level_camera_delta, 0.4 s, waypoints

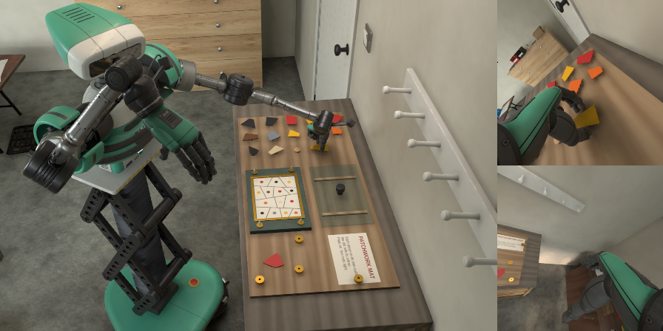R -151 680 784, 0 100 0, 88 0 -47, 96, tips 15 -12 123, 21 106 124, 4 106 125, -13 107 122, -28 104 102. L 243 1280 1567, -1 100 1, 3 1 -100, 38, tips 15 -20 124, 24 -74 125, 7 -73 125, -10 -40 66, -22 -39 60. Base. Camera 1319, -2 66 75, 100 4 0

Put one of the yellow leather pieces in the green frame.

R500500500 L500510500500500500499t500501500i500500500m500500500r500500500l500500500 B500500500
